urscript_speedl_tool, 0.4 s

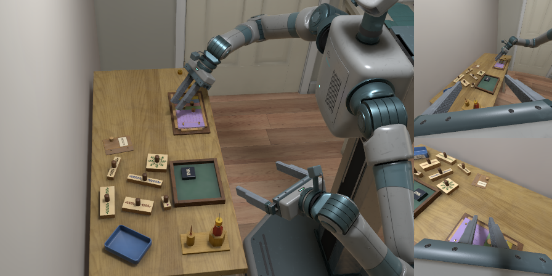R -39 1236 1476, -55 78 -30, -49 0 87, 33. L 198 992 896, -55 40 73, 78 -5 62, 128. Base. Camera 1319, 4 69 72, 100 -6 0

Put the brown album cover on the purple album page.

speedl(in_tool([0.193, 0.002, 0.157, 0.03, 0.06, -0.04]), a=5) # right
rq_move(190) # right
speedl(in_tool([0.000, 0.000, 0.000, 0.00, 0.00, 0.00]), a=5) # left
rq_move(0) # left
set_base([0.000, 0.000, 0.000])
